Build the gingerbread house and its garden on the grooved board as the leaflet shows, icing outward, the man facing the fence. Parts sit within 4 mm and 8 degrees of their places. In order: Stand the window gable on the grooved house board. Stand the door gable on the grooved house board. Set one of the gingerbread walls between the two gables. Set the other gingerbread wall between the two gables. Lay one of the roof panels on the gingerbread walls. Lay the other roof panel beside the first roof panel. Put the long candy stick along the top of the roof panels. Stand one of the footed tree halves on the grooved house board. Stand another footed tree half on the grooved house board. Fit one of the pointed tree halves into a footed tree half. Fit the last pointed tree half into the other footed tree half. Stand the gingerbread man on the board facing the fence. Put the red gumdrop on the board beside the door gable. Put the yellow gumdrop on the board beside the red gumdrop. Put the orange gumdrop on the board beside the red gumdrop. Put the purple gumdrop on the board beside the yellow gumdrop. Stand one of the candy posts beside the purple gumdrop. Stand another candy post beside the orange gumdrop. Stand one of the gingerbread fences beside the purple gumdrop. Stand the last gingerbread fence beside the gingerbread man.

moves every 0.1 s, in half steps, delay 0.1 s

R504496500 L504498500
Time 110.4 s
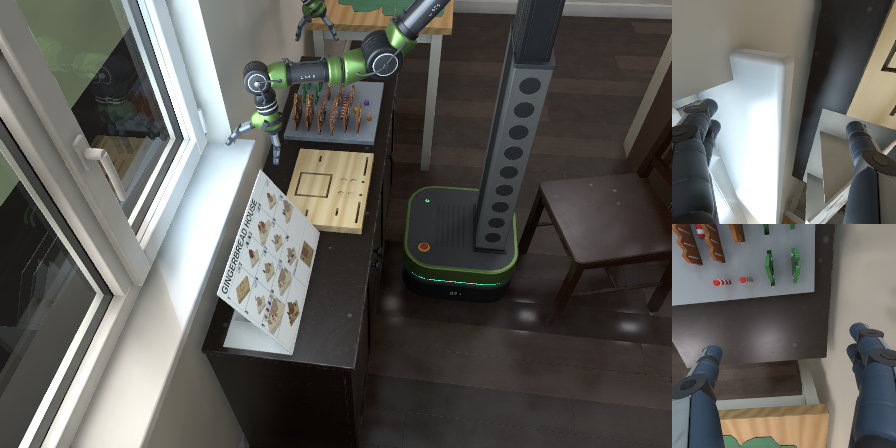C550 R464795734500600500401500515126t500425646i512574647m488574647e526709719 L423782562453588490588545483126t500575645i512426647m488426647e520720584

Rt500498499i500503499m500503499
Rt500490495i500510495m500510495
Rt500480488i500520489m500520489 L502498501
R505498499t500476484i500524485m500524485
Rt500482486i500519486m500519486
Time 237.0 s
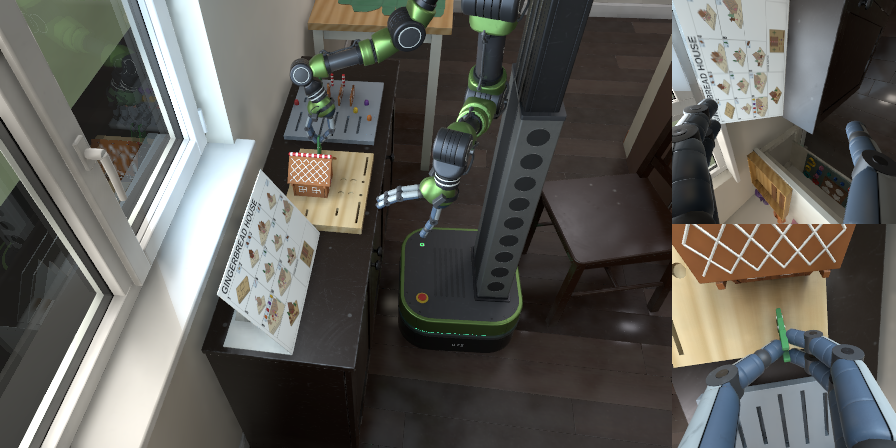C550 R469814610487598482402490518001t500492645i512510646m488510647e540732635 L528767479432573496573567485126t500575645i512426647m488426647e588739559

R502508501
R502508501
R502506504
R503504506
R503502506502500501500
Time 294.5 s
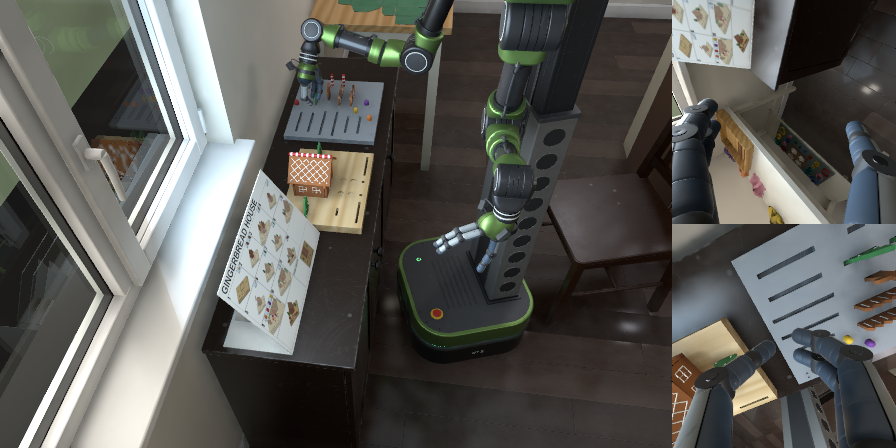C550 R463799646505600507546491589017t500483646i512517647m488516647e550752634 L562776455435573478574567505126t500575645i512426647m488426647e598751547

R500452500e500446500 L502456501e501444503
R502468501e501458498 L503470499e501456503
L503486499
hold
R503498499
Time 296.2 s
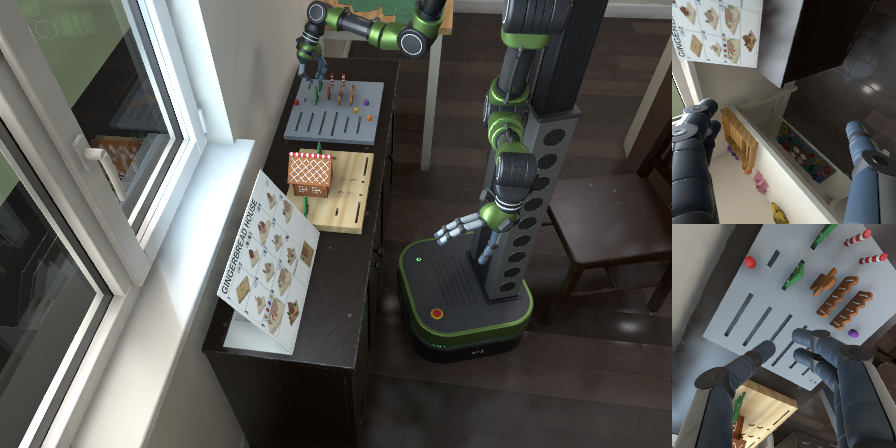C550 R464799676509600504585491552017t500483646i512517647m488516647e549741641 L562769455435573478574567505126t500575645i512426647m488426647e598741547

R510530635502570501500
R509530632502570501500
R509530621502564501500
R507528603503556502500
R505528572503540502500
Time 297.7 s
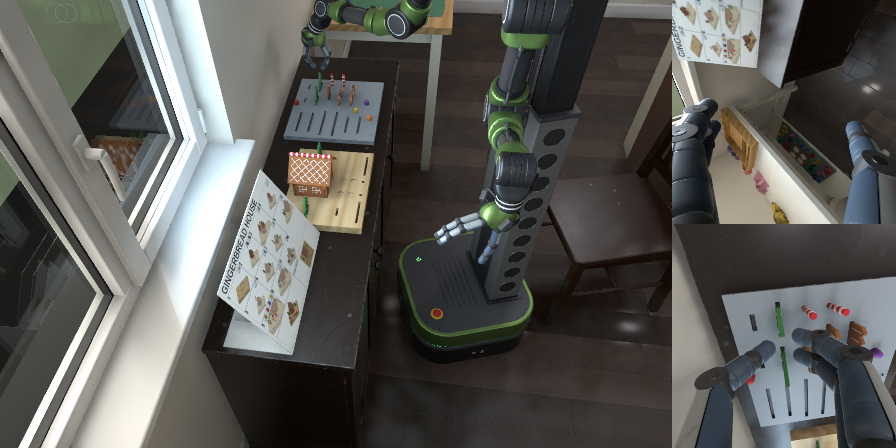C550 R465812713509600499598491485017t500483646i512517647m488516647e540734656 L562769455435573478574567505126t500575645i512426647m488426647e598741547

R504554498
R503546499502500501500
R503534499
R503518499
R501508498
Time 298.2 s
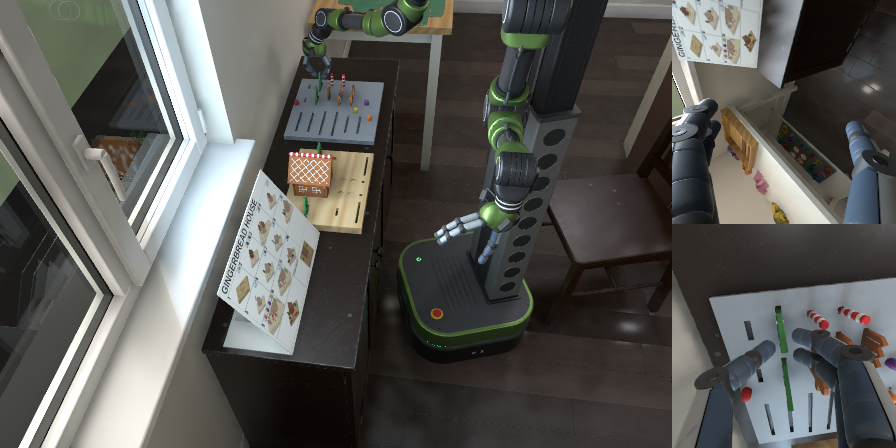C550 R465822713509600499598491485017t500483646i512517647m488516647e538733658 L562769455435573478574567505126t500575645i512426647m488426647e598741547

hold
Rt500505500i500496500m500496500
Ri500495500m500495500
Rt500506500i500495500m500495500
Rt500506500i500495500m500495500
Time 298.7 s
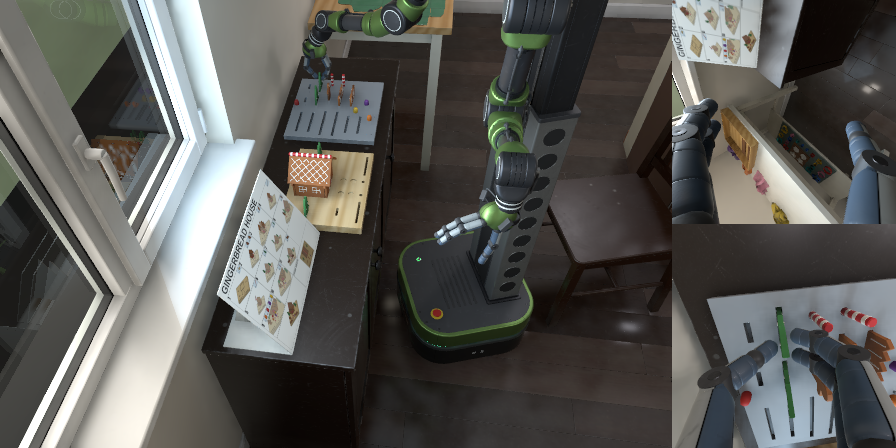C550 R465823713509600499599491485009t500487646i512513647m488513647e538733658 L562769455435573478574567505126t500575645i512426647m488426647e598741547

Rt500506500i500495500m500495500
Rt500501500i500498500m500495500
Rt500503498i500497499m500498499
Rt500507496i500495497m500496497
Rt500510495i500493497m500494497
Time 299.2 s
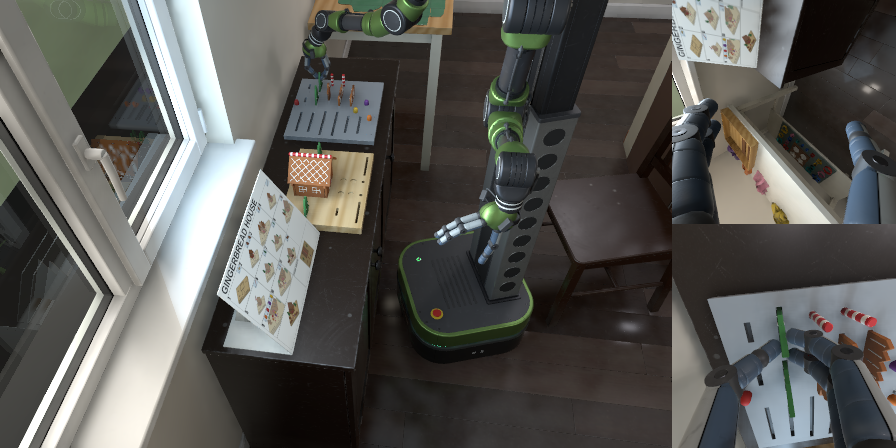C550 R465823713509600499599491485004t500489646i512510647m488510647e538733658 L562769455435573478574567505126t500575645i512426647m488426647e598741547

Ri500494497
hold
Rt500508497
Rm500493497
hold
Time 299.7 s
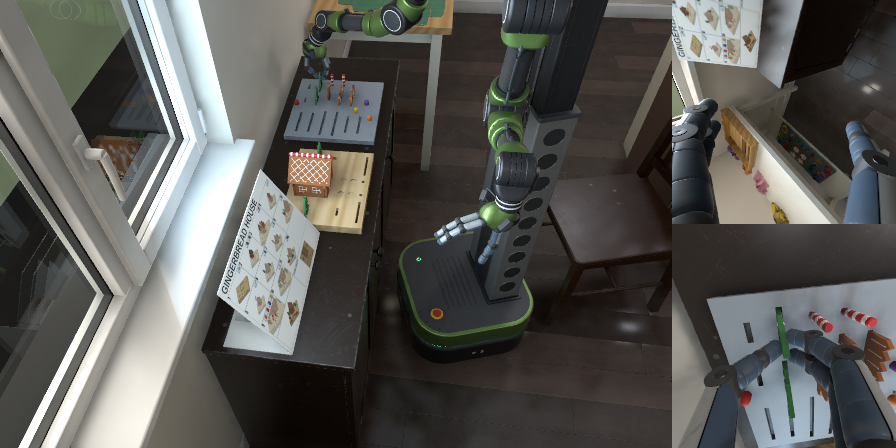C550 R465823713509600499599491485002t500491645i512510646m488510646e538733658 L562769455435573478574567505126t500575645i512426647m488426647e598741547

hold
R503478499
R502456497
R502432489
R500418477
R497402457500498500500
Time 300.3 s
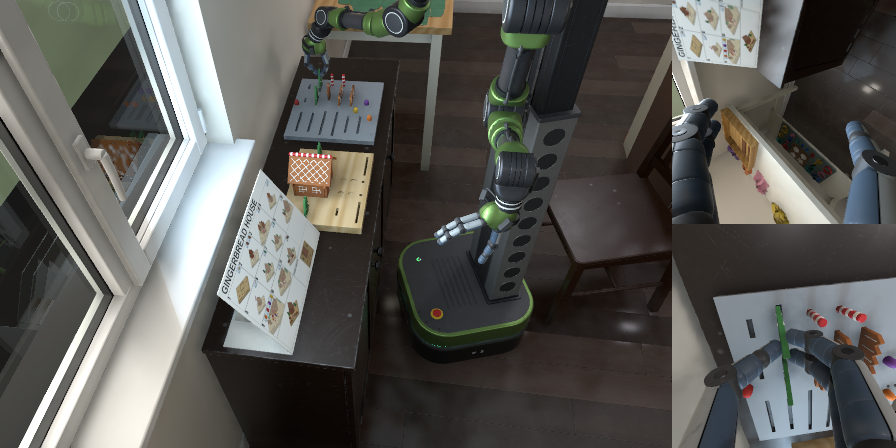C550 R465818712509600499599491485002t500491645i512510646m488510646e540734656 L562769455435573478574567505126t500575645i512426647m488426647e598741547

R494392439500496500500
R494396415500488500500
R495410393498480499500
R495434372498470499500
R497454362498462499500
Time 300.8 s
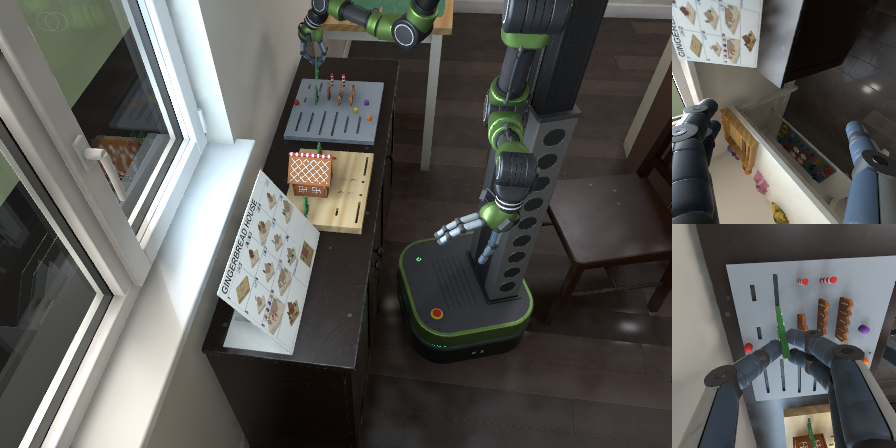C550 R463796697508600500599492493002t500491645i512510646m488510646e548740645 L562769455435573478574567505126t500575645i512426647m488426647e598741547

R496470355498458499500
R497476353498456499500
R497478353498456499500
R496478355500454500500
R496478355498454499500
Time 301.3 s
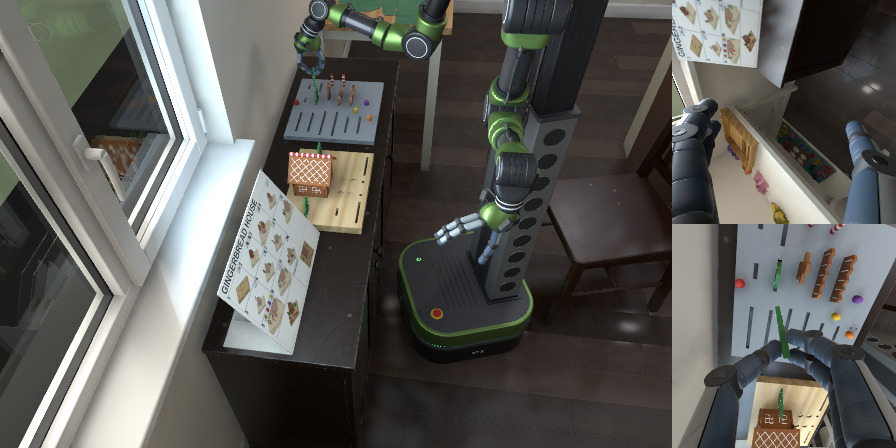C550 R463791671509600503598491519002t500491645i512510646m488510646e553743636 L562769455435573478574567505126t500575645i512426647m488426647e598741547

R497478353498456499500
R496476355498456499500
R499478354498456499500
R498478356497456501500
R496478355497456501500
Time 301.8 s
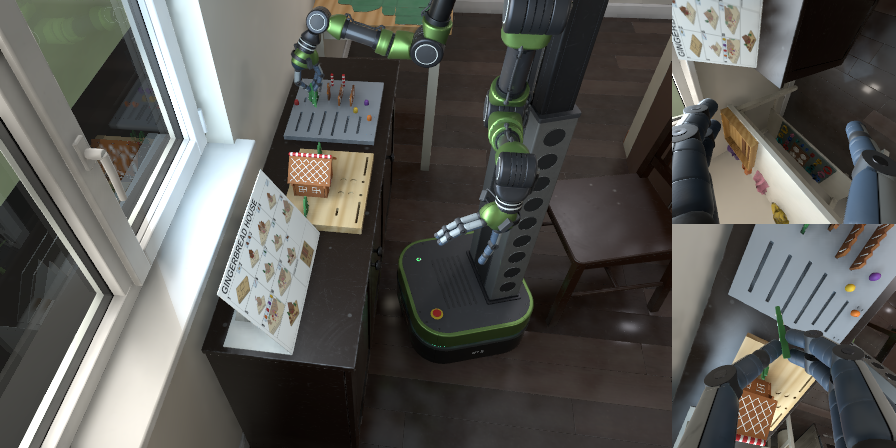C550 R462786638508600506585490551002t500491645i512510646m488510646e557744629 L562769455435573478574567505126t500575645i512426647m488426647e598741547

R496478355497456501500
R496476355498456499500
R496478355498456499500
R498478356498456499500
R498478356500456500500
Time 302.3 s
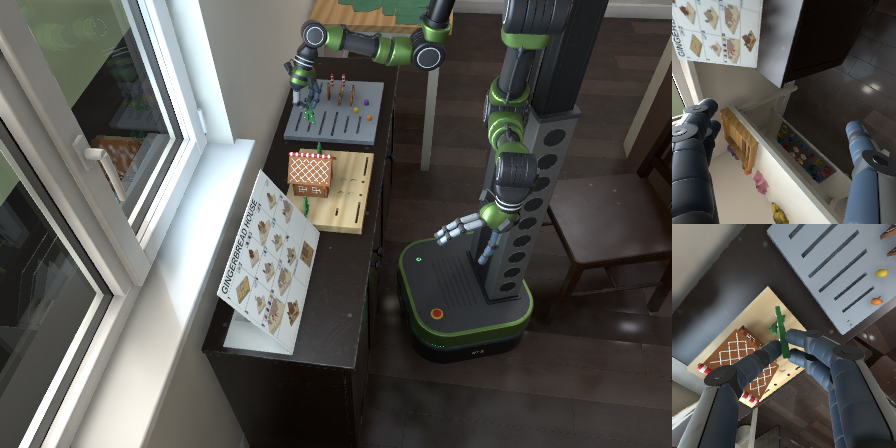C550 R462781608506600508565490575002t500491645i512510646m488510646e553743624 L562769455435573478574567505126t500575645i512426647m488426647e598741547

R499476354500456500500
R499476354498456499500
R496476355497456501500
R496478355497456501500
R497484357497456501500
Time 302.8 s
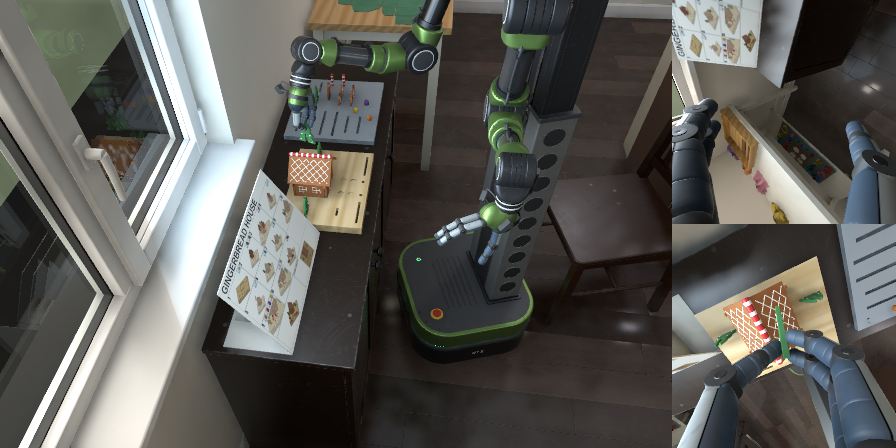C550 R461777578503600509539490592002t500491645i512510646m488510646e544740616 L562769455435573478574567505126t500575645i512426647m488426647e598741547

R497506362498460499500
R496532368498466499500
R494566390498478499500
R493590413
R495598441499496502500
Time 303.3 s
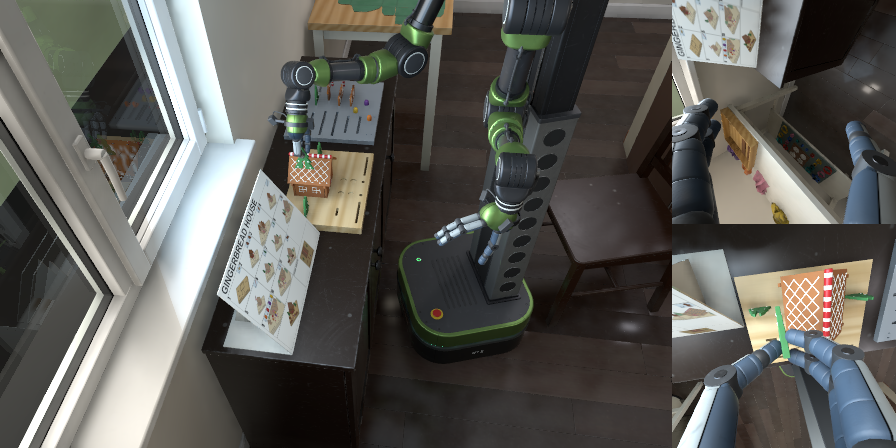C550 R460782551502599510515490598002t500491645i512510646m488510646e536735605 L562769454435573478574567505126t500575645i512426647m488426647e598741547

R498590464
R498568483
R501546494
R500524500
hold
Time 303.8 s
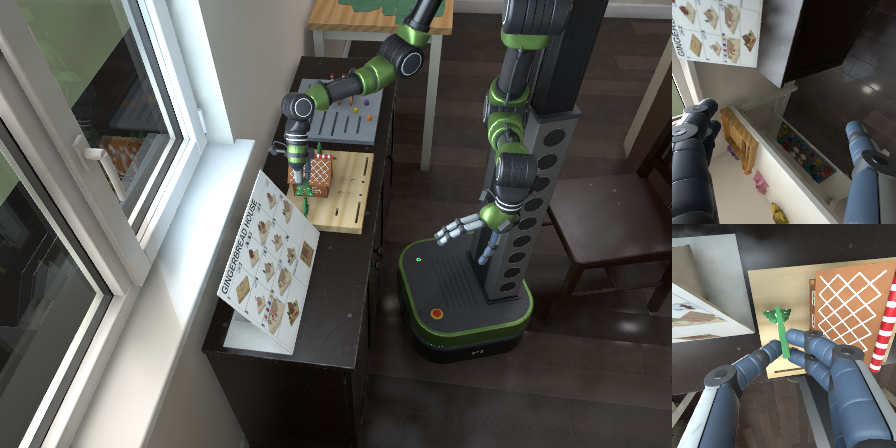C550 R459798544501599510514490598002t500491645i512510646m488510646e534733602 L562769455435573478574567505126t500575645i512426647m488426647e598741547

hold
hold
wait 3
R502498504
hold
hold
